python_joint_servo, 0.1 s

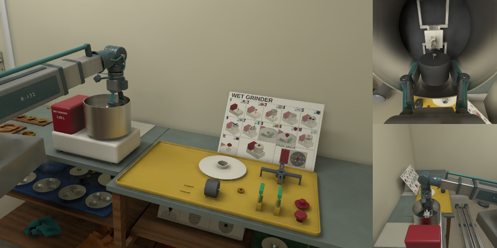R joints -67 99 61 83 0 -99 -101, 281 549 215, 0 0 -100, 21 98 0, 59. Torso joints 637. Base. Camera 722 -640 654, -11 92 -37, 99 14 5
arm.servo_j([-1.173, 1.731, 0.061, 0.083, -0.003, -1.734, -1.760])
arm.gripper.move(0.059)
torso.move(0.637)
base.move(0.000, 0.000, 0.000)

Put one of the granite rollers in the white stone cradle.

arm.servo_j([-1.173, 1.719, 0.059, 0.081, -0.003, -1.710, -1.751])
arm.gripper.move(0.049)
